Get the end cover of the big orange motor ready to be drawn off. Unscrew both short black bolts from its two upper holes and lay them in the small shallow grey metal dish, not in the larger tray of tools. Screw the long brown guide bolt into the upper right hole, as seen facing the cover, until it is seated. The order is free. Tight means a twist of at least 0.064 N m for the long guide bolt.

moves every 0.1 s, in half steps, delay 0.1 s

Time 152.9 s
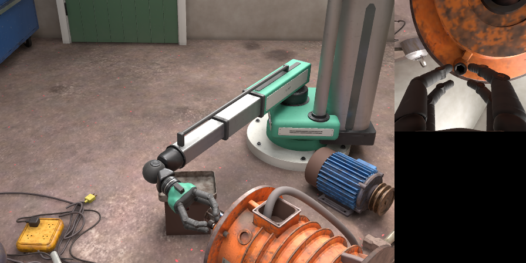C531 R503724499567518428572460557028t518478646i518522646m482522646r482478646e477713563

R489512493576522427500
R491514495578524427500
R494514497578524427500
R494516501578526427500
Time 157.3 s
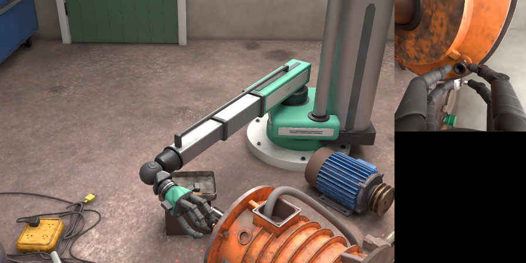C531 R500728498566525429511404476028t518478646i518522646m482522646r482478646e475713561

R503514508579530429500
R503510508560524445500
R502506504529512473500
hold
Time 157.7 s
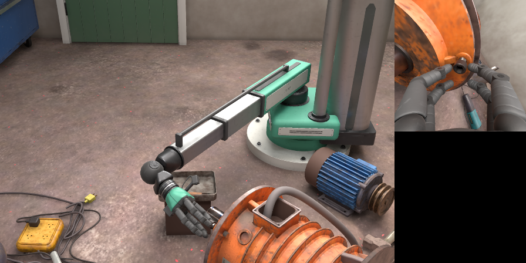C531 R500731500565530430463432437028t518478646i518522646m482522646r482478646e475713562

R500500500
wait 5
Rt500504500i500496500m500496500r500504500
hold
Rt500504500i500496500m500496500r500504500
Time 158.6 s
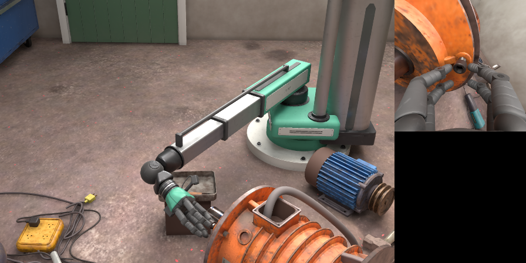C531 R500731500565530430462433436027t518478646i518522646m482522646r482479646e475713562

Rt500504500i500501500m500496500r500504500
Rt500499500i500501500m500496500r500504500
Rm500496500r500504500
Rm500496500r500504500
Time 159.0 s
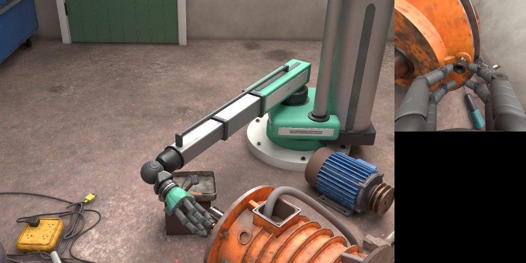C531 R500731500565530430462433436024t518481647i518521647m482516646r482485646e475713562

Rm500496500r500504500
Rm500496500r500504500
Rt500505499i500493498m500495498r500505498
Rt500515495i500479492m500482492r500518492
Rt500504500i500499500m500499500r500501500
Rt500505498i500491497m500495498r500505498
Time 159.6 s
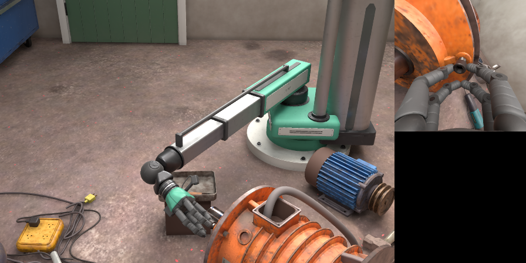C531 R500731499565530430462433436019t518483646i518518646m482506644r482494644e476713562

Rt500513495i500480492m500485493r500515493
Rt500521489i500468484m500474484r500526484
hold
R500496500482492516500t501522489i500467482m500473483r500526483
R498490496451480546500i500468483r500526483
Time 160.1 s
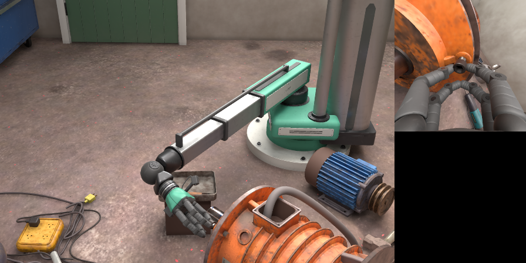C531 R500731499565530430464431437017t518484645i518517646m482505644r482495644e476713562

R497486494429472564500
R500484498421470571500
R502484500420470573500
R504484502420472573500
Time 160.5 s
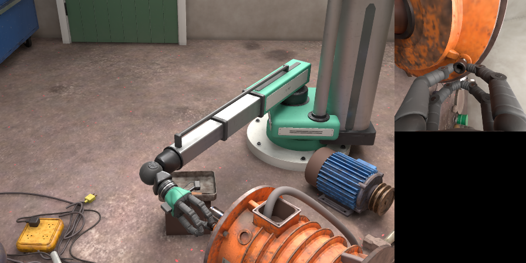C531 R500728498566525429514403479017t519484645i518517646m482505644r482495644e475713561

R507486505420474575500
R509488509420476577500
R511492511420476577500
R511494511422478577500
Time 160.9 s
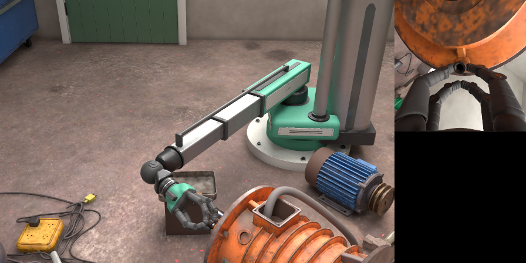C531 R501724498567519428562432539016t519485645i518517646m482505644r482495644e475713562

R509498507438484561500t500511496i500483494m500486493r500514493
R504500504469492532500t500501500i500501501m500499500r500501500
R502502500t500498500i500502501m500501500r500499500
Rt500497500i500503500m500502500r500498500
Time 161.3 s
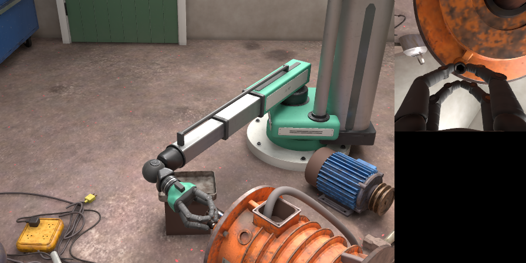C531 R503724500567517428573474563018t519484646i518518646m482506644r482494644e477713564

Rt500496500i500503500m500503500r500497500
Rt500495500i500505500m500509501r500491501
Rt499497500i500505500m500512501r500488501
Rt499499501i500502501m500511502r500488502
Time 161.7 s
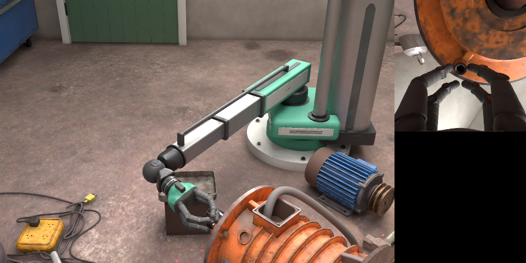C531 R503724500567518428574474563027t519479646i518522646m482512645r482489645e477713564

Ri500499500
Rt500500501m500504501
R498502498518504482500r500498500
R491504493549512452500i500499500m500502500
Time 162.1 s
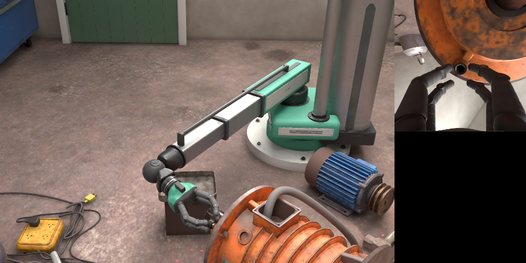C531 R503724500567518428573472562028t519478647i518523646m482521646r482479646e477713564

R489508491569520432500r500499500
R489510493576522427500
R491514495578522427500
R494516497578524427500
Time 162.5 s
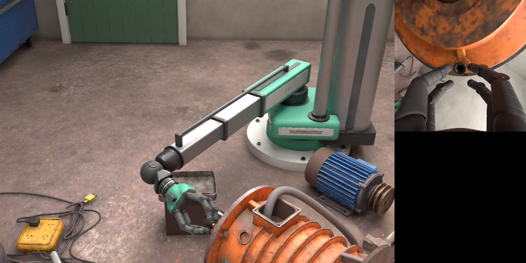C531 R501726498567521428550416522028t519478647i518522646m482522646r482478646e475713562

R496516500578526427500
R496516504579528429500
R499516506579528429500
R503514508578530427500
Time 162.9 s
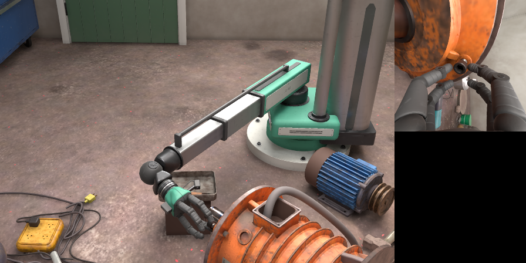C531 R500729499565527429496408462028t519478647i518522646m482522646r482478646e475713562

R503510506560524443500t500506499i500496500m500495500r500505500
R502506504527512475500
Rt500505500i500496500
R500500500500500500500t500499500i500501500m500495500r500505500
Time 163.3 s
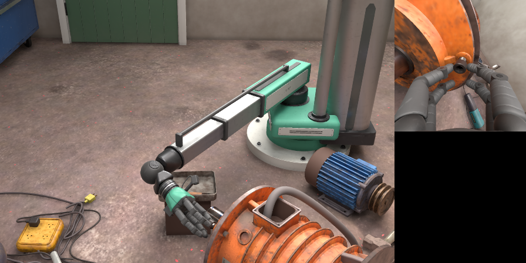C531 R500731500565530430462433436022t519482646i518520647m482519646r482482646e476713562

Rm500495500r500505500
hold
Rm500495500r500505500
Rt500504499i500494498m500495498r500505498
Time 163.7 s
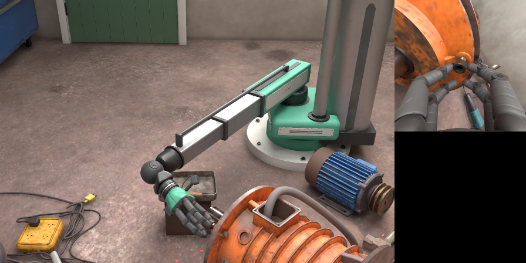C531 R500731500565530430463433436024t519481647i518521646m482514646r482487646e476713562

Rt500514495i500480493m500482492r500518492
Rt500504500i500496500m500498500r500501500
Rt500507497i500490496m500492497r500508497
Rt500516493i500477490m500482491r500518491
Rt500524488i500467482m500471482r500529482
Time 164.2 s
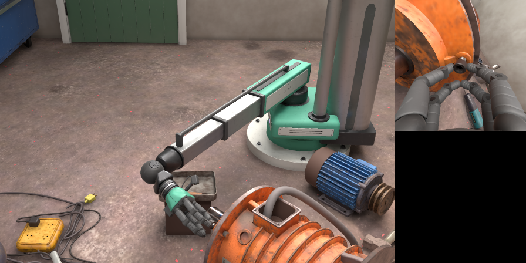C531 R500731500565530430463433436019t519483646i518518646m482506644r482494644e475713562

hold
R500496498484492516500t499524488i500467483m500472482r500528482
R497492494451480544500
R497488492429472564500
R497486494424470573500
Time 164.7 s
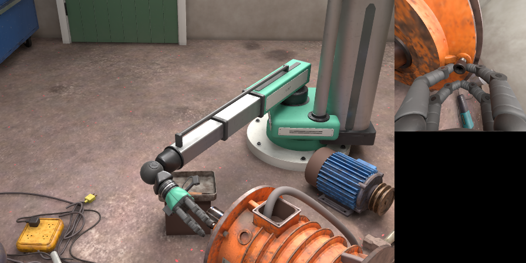C531 R500730499565528430478418447017t519484646i518517645m482505644r482495644e475713562

R502484496422472573500
R504486500420474573500
R504488502420476573500
R506488503422476575500
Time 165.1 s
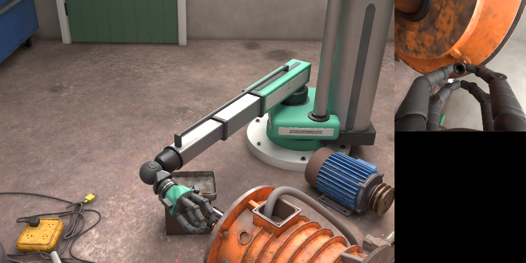C531 R500727498566522429535406504017t518484646i518517645m482505644r482495644e475713562

R509490507422478575500
R511492509422480575500
R509494507440484559500t500512495i500483493m500485492r500515492
R504498504471492529500t500499500i500499500m500499500r500501500
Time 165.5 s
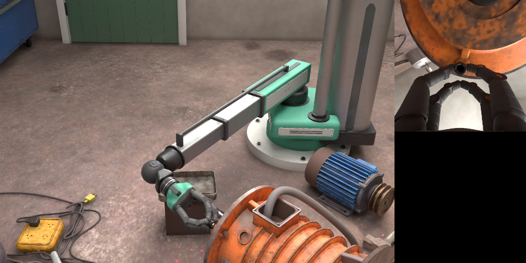C531 R502724499567517428571457556016t518485645i518517646m482505644r482495644e476713563

Rt500498500i500501500m500501500r500499500
Rt500497501i500502500m500502500r500498500
Rt500496500i500503499m500503499r500497499
Rt500494500i500505499m500510500r500490500
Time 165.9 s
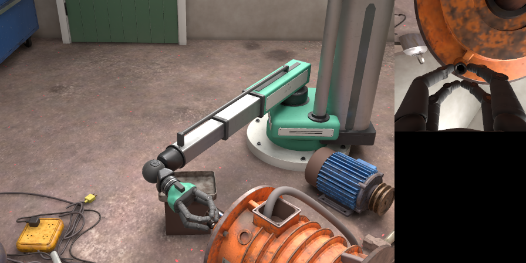C531 R503724500567517428574474563022t518482646i518520646m482508645r482493645e477713564

Rt500496500i500505500m500512501r500488501
Rt500499501i500503501m500511502r500488502
R498502498518504484500t500500501i500499501m500507502
R493504495549512452500r500496501
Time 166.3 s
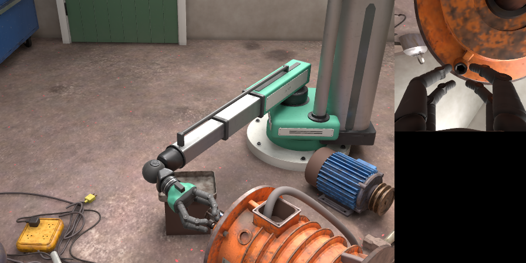C531 R503724500567517428573472562031t518478646i518525646m482519645r482481645e477713564

R489508491571518432500i500497500m500502501r500498501
R489510491578522427500
R491512495578522427500i500499500m500501500
R494514499579524429500r500499500
